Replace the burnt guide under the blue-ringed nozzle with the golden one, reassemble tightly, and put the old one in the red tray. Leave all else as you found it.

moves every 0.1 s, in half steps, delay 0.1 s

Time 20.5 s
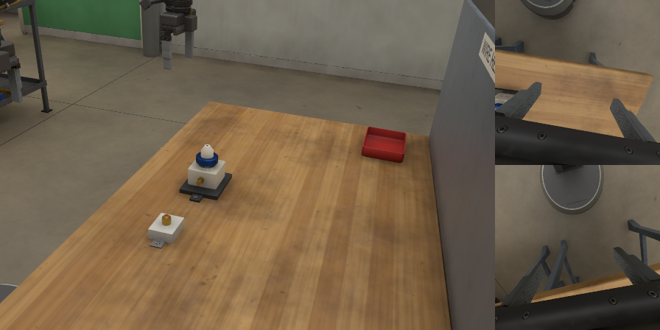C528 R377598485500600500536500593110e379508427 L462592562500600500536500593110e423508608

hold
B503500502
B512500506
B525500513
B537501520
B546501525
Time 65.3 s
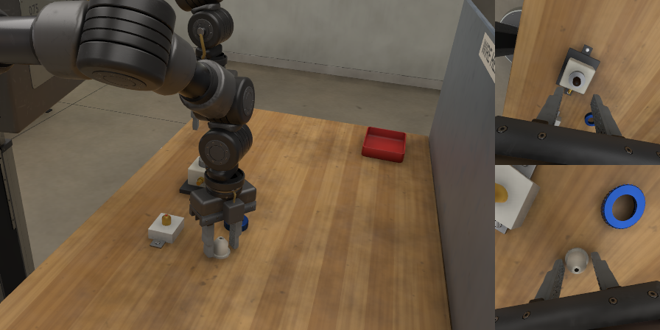C528 R495641432500600500585500553044e465534392 L485608493500600500599500488045e481509548

R489420506 L497562500
R473412515 L499566498
R447434532 L497556500
R418466548e492468506 L498542501
R404492556e503482518 L500524500
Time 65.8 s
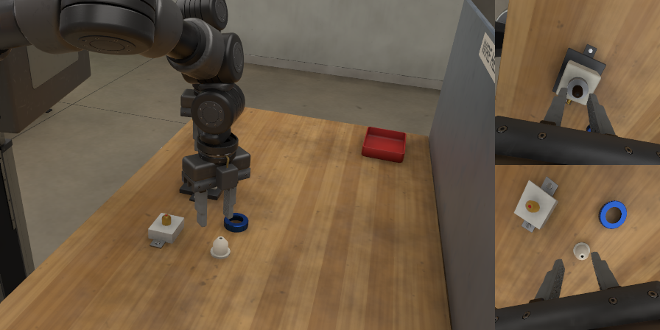C528 R487624436500600500585500553044e461522390 L485622493500600500599500488033e485520546

R407500556 L500514500500500500479
R426502545
R447502532
R470502517
L500500500
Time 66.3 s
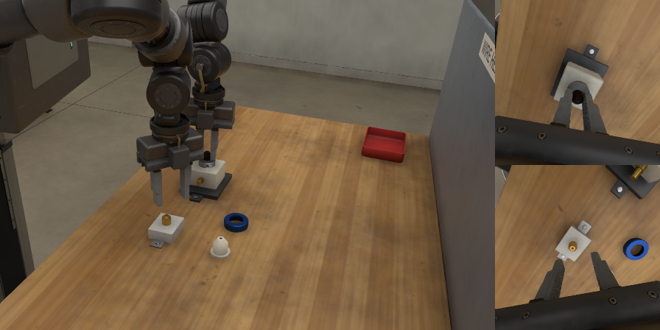C528 R469623447500600500585500553044e463521396 L485625493500600500599500488017e486521545

R497500500 L500500500500500500494
hold
hold
hold
hold
R500518500500500500489 L500478500e493478500
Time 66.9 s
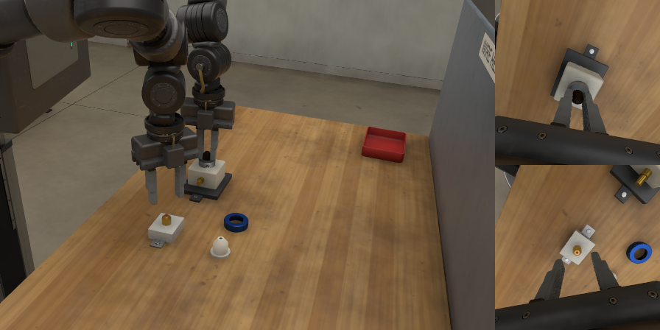C528 R468623447500600500585500553044e463521395 L485625493500600500599500488017e486521545

R500536497 L500456503
R498548497 L503442510
R498550497 L505442526
R500542500 L513450555
R500530500 L522460583
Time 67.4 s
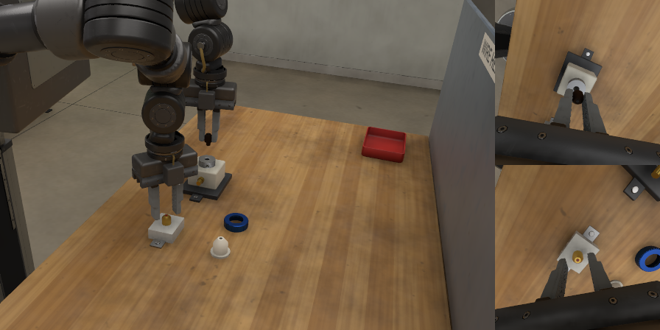C528 R468634446500600500585500553033e466530396 L486612498500600500599500488017e483511553

R501516502 L526466603500500500500e491468599
R500508503500500500479 L526470610e486470602
L526470610e482474603
L526470610e479480603
L528472609e474484599
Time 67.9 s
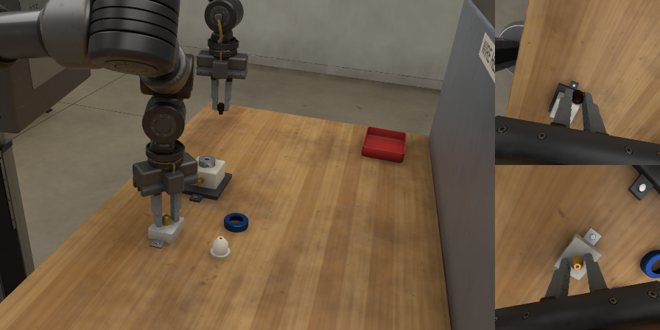C528 R468636446500600500585500553017e467532396 L493604526500600499599500488017e479505579

L528472609e468486595
L527472607e466492592
R500500500500500500494 L526472600e471508589
L522478581e478514571
L516484558
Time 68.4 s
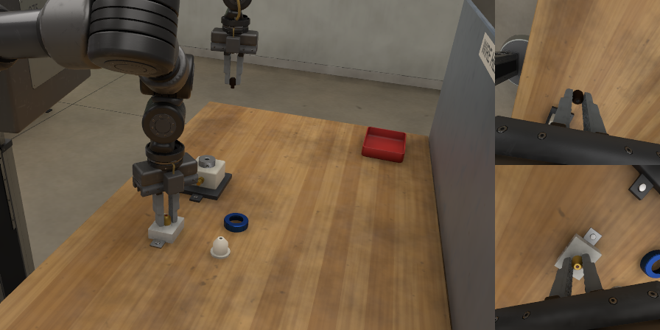C528 R468636446500600500585500553017e467532396 L499598551500600499599500488017e472505602

L508492531
hold
hold
hold
hold
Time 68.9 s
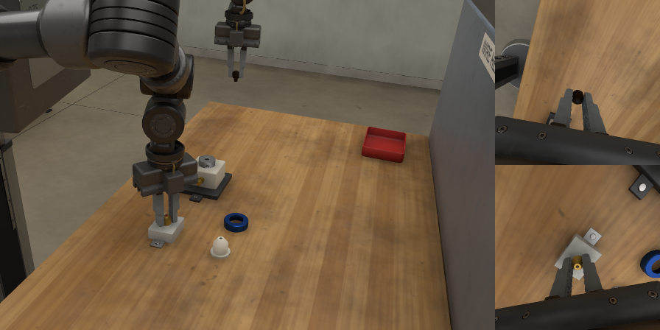C528 R468636446500600500585500553017e467532396 L500597555500600500599500488017e470505605

R500484500
R500466500e491466502
R500444500 L499498498
R500430503
R504414512
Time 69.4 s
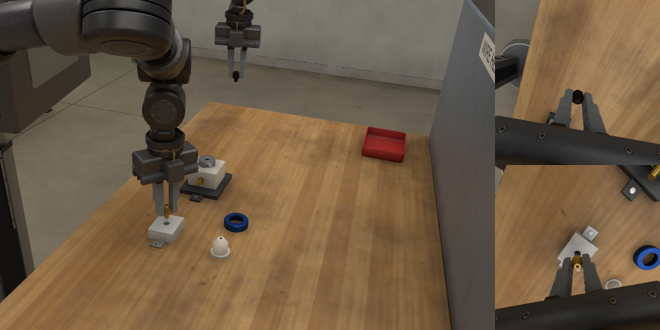C528 R468626446500600500585500553017e464523395 L500597555500600500599500488017e470505605

R510412527
R522436556
R532466583e522470581
R538490599e532488598
R540496605
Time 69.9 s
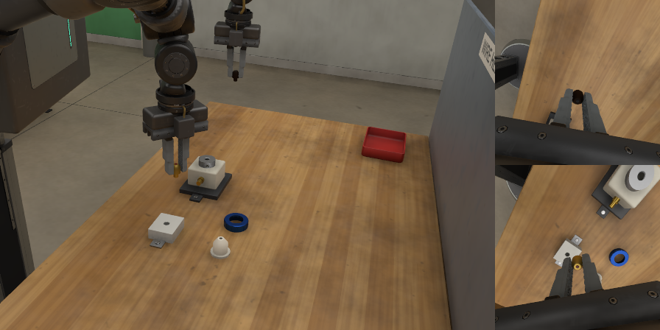C528 R474613462499600500585501553017e465513409 L500596555500600500599500488017e470505605

R538500601
R535500598
R536502595
R534502589
R528500571
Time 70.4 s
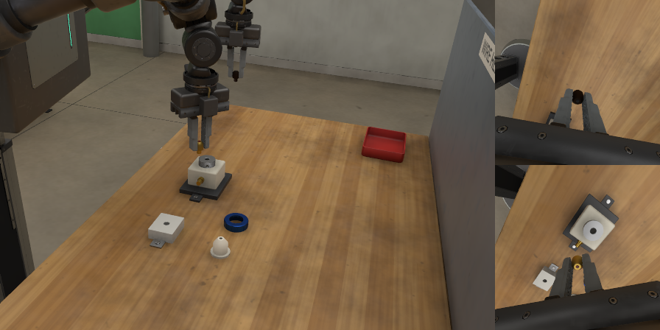C528 R483613487499600500585501553017e470515433 L500597555500600500599500488017e470505605

R518500551
R509500526
hold
hold
hold
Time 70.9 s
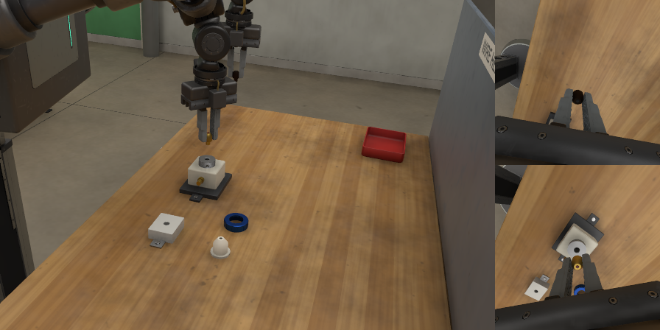C528 R485613494500600500585500553017e471516440 L500597555500600500599500488017e470505605

hold
R498518501
R497534500
R499538498
R499530498
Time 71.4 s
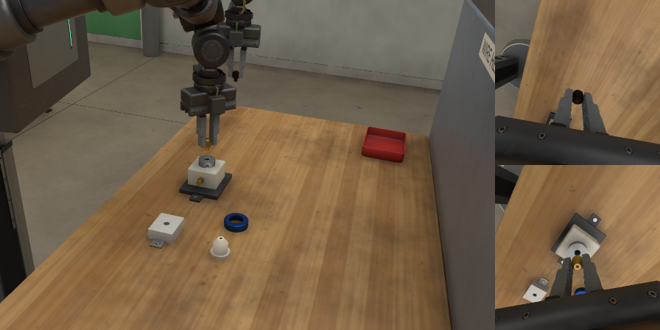C528 R485619494499600500585501553017e472520440 L500597555500600500599500488017e470505605

R499526498
R500522500
R500520500
R500518500
R500512500
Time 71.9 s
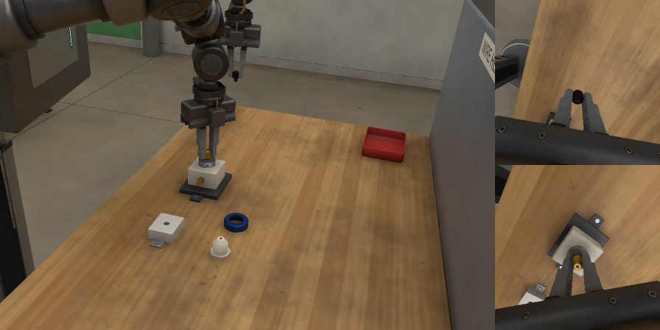C528 R485624493499600500585500553017e473524441 L500597555500600500599500488017e470505605

hold
hold
R500502500500500500516
hold
hold
hold
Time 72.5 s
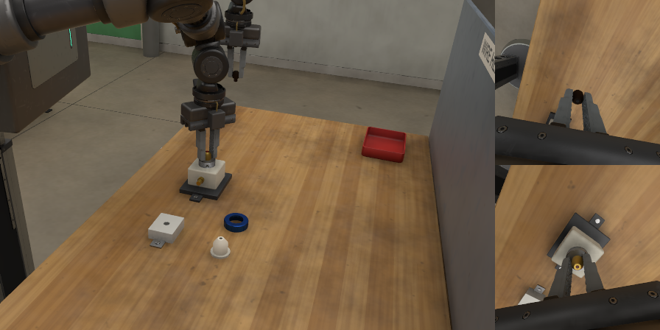C528 R485625493499600500585500553032e474525441 L500597555500600500599500488017e470505605

hold
hold
R499488498
R499466498
R502450486499500498523
R506444461e483450463
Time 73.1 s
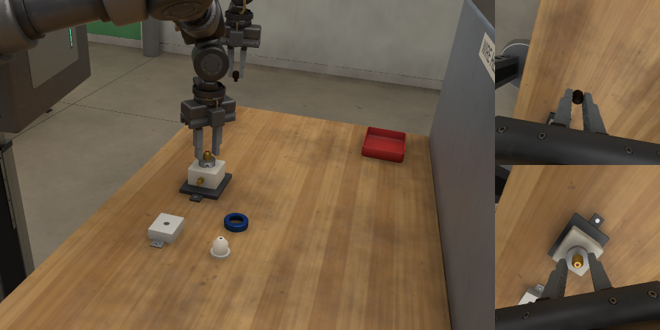C528 R485621493500600500585500553033e472521439 L500597555500600500599500488017e470505605

R509458431
R513480406
R515500392
R518506387
R517506388
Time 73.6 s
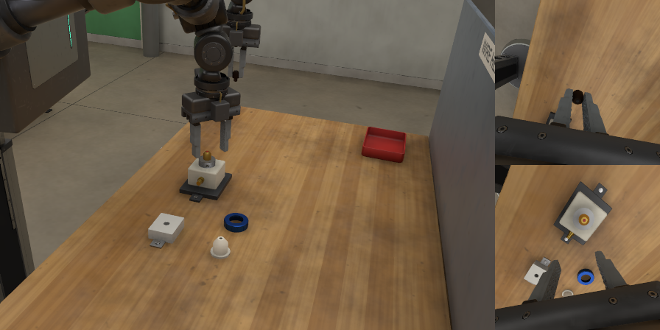C528 R488615473500600500585500553056e469516419 L500597555500600500599500488017e470505605

R515504389
R515504389
R515506389e469500421
R515512392500502500500e469504428
R515520402e474510437
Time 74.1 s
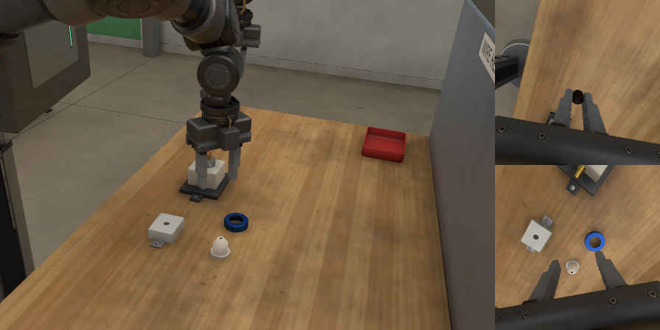C528 R493616445500600500585500553056e462516398 L500597555500600500599500488017e470505605

R511528424
R506538458
R503534483
R500518497
hold
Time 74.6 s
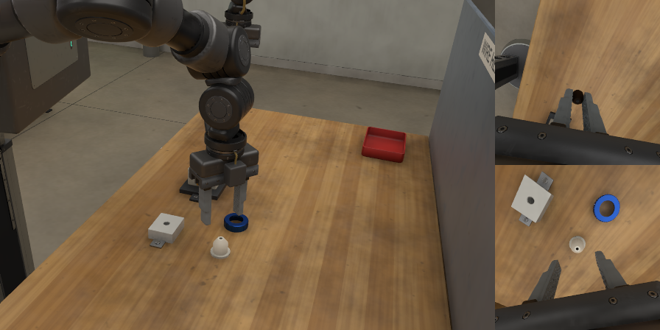C528 R495623431500600500585500552056e461521391 L500597555500600500599500488017e470505605

hold
hold
R498520501500500500488
R498544501
R498562501
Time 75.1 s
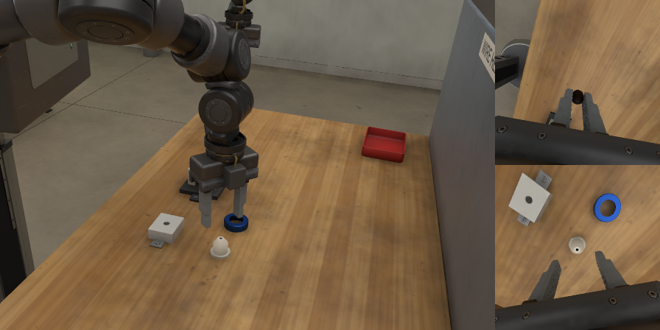C528 R495626432500600500585500552045e462524392 L500597555500600500599500488017e470505605

R500564500e515556497
R498556501e511558492
R498542501
R500524500
R500512500
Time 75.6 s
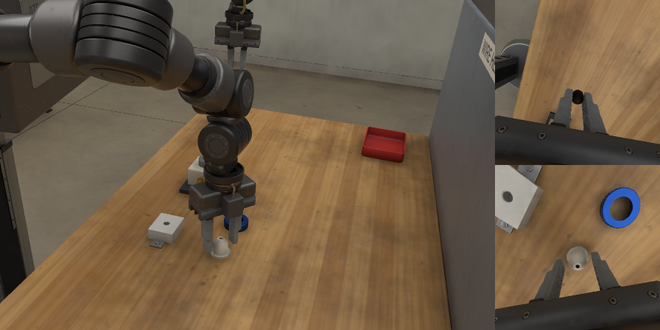C528 R495640432500600500585500552044e465535391 L500597555500600500599500488017e470505605

hold
hold
R500500500500500500478
hold
hold
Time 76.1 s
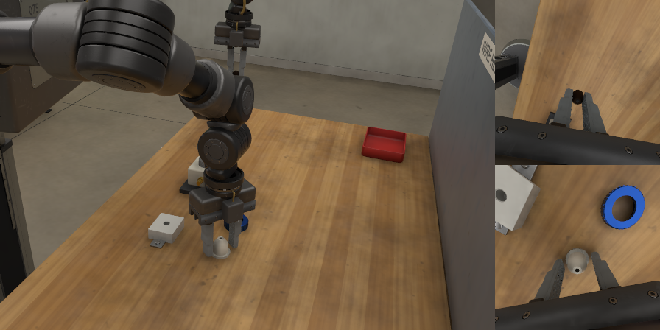C528 R495641432500600500585500552042e465536391 L500597555500600500599500488017e470505605

hold
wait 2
R497500500500500500494
hold
R500500500
hold
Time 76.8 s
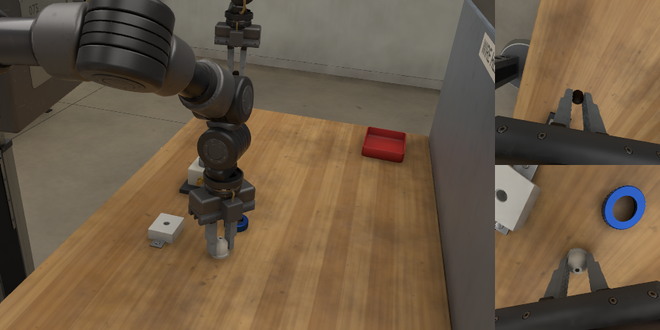C528 R495641432500600500585500552026e465536391 L500597555500600500599500488017e470505605

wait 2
R500478500
R500454500
R498426501
R498408504
R497400520
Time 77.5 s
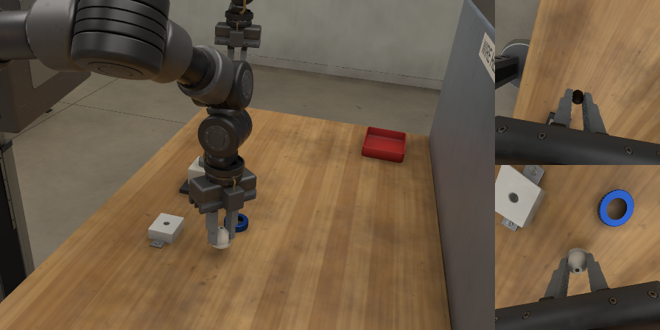C528 R495630432500600500585500552026e462527390 L500597555500600500599500488017e470505605

R495406536
R490428564
R488452588
R486478602e526480573
R487494607e529490580
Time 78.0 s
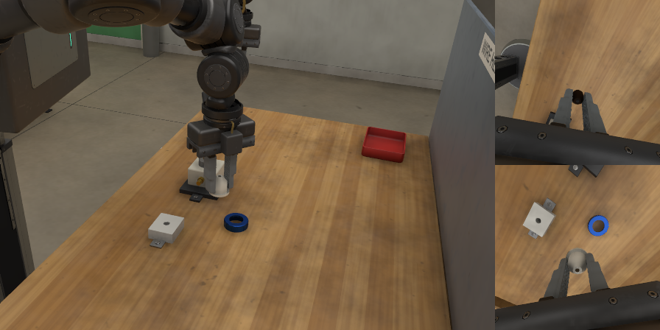C528 R492612446500600500585500552026e464516401 L500597555500600500599500488017e470505605

R485502608e529498583
R482502607
R482502607
R484502606
R487502604
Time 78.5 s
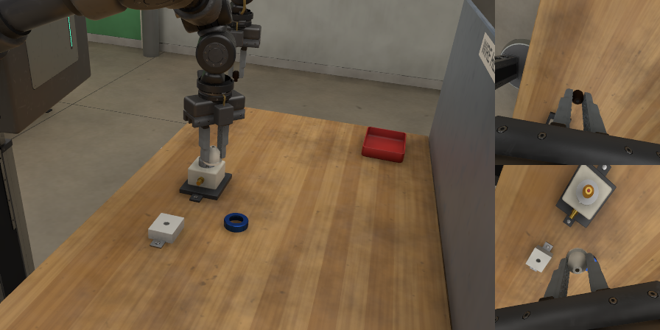C528 R488612474500600499585500552026e470516423 L500597555500600500599500488017e470505605

R487502597
R489502576
R490502554
R496500528
hold
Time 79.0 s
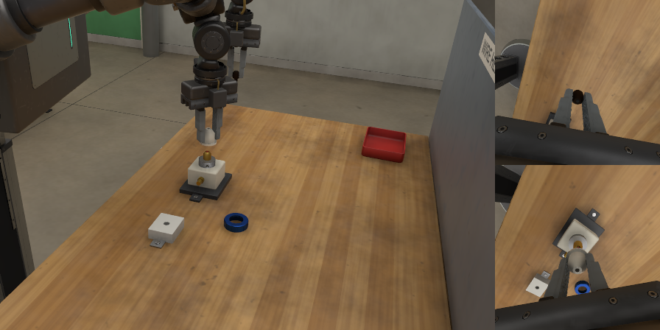C528 R485612493500600499585500552026e471518439 L500597555500600500599500488017e470505605

hold
hold
hold
R499518498
R498534497
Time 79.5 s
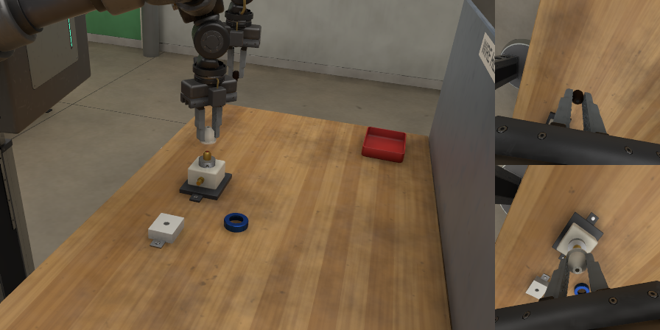C528 R485612494500600500585500552026e472519439 L500597555500600500599500488017e470505605

R499538496
R500530497
R500524500
R498522501
R500520500
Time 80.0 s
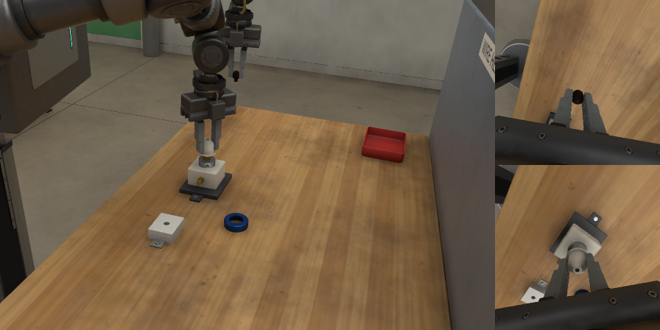C528 R485621493500600500585500552026e473524439 L500597555500600500599500488017e470505605

R500518500
R500512500
hold
hold
R500504500500500500517
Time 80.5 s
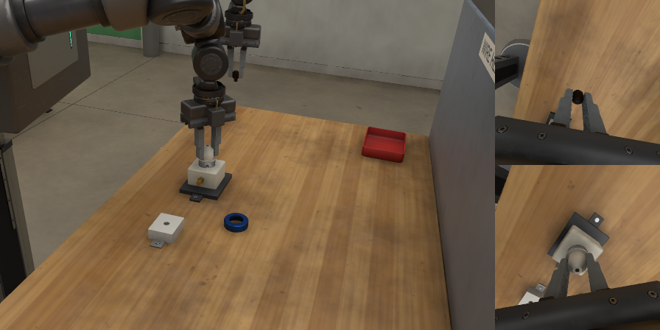C528 R485623493500600500585500552026e474526440 L500597555500600500599500488017e470505605

hold
hold
hold
R499486498
R499468498
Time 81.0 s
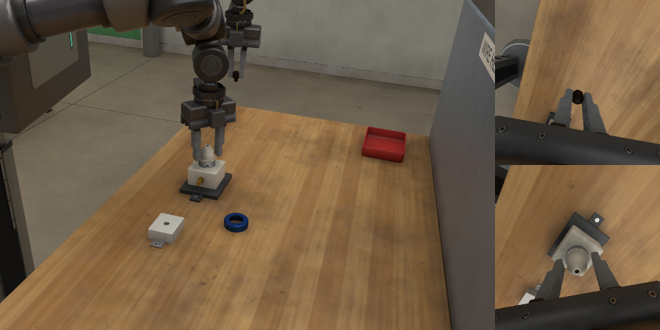C528 R485623493500600500585500552043e474526440 L500597555500600500599500488017e470505605

R502446493500500500532
R507434482
R516444458
R528478430e489476441
R537504408
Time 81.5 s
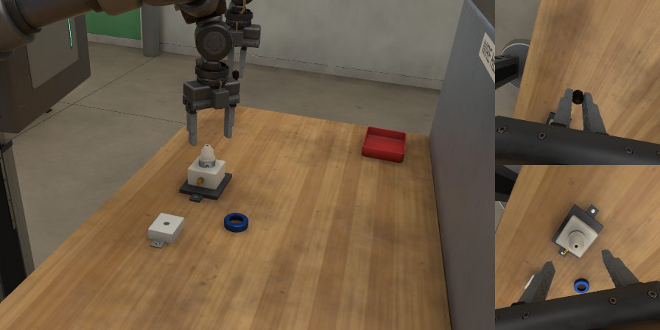C528 R488611485500600500585500552075e471517432 L500597555500600500599500488017e470505605

R540514403
R540518403
R540518406
R536524414
R531536425
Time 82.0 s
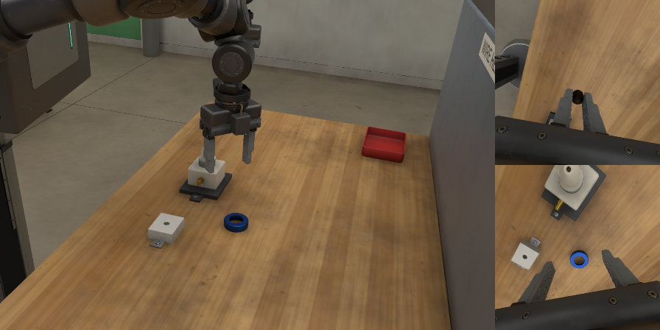C528 R499616462500600500585500552075e469520414 L500597555500600500599500488017e470505605

R521546445
R512546469
R503534490
R500516500
hold
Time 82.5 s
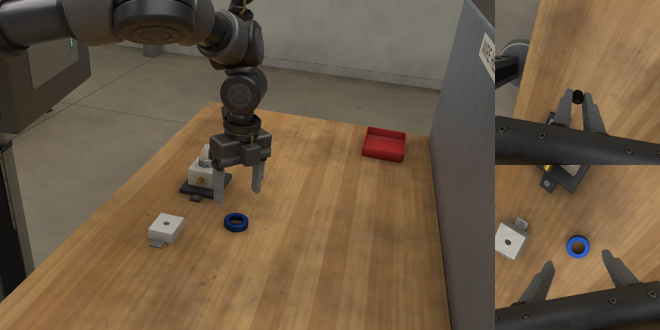C528 R502625454499600500585501552075e470526410 L500597555500600500599500488017e470505605

hold
hold
R500520500502500499488
R500542497
R500562497500500500500
